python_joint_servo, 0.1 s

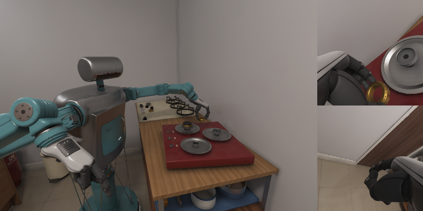R joints 124 102 -81 130 -97 85 -144, 403 -440 233, 0 0 -100, 99 -17 0, 0, tips 32 78 95, 29 110 121, 5 40 64. L joints 104 47 -83 92 56 -86 71, 643 301 154, -2 0 -100, -89 -46 2, 37, tips 15 -19 125, 21 -72 126, 4 -70 125. Torso joints 194. Base. Camera 685 -654 529, -32 90 -29, 94 32 -5
right.servo_j([2.165, 1.781, -1.412, 2.263, -1.691, 1.491, -2.512])
right.gripper.move(0.000)
right.move_thumb(0.032, 0.078, 0.095)
right.move_index(0.029, 0.110, 0.121)
right.move_middle(0.005, 0.040, 0.064)
left.servo_j([1.807, 0.816, -1.442, 1.598, 0.976, -1.500, 1.240])
left.gripper.move(0.037)
left.move_thumb(0.015, -0.019, 0.125)
left.move_index(0.021, -0.072, 0.126)
left.move_middle(0.004, -0.070, 0.125)
torso.move(0.194)
base.move(0.000, 0.000, 0.000)

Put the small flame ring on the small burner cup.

right.servo_j([2.165, 1.782, -1.412, 2.262, -1.690, 1.490, -2.513])
left.servo_j([1.794, 0.678, -1.427, 1.376, 0.988, -1.373, 1.052])
left.gripper.move(0.023)
left.move_thumb(0.016, -0.035, 0.122)
left.move_index(0.021, -0.062, 0.123)
left.move_middle(0.004, -0.066, 0.124)
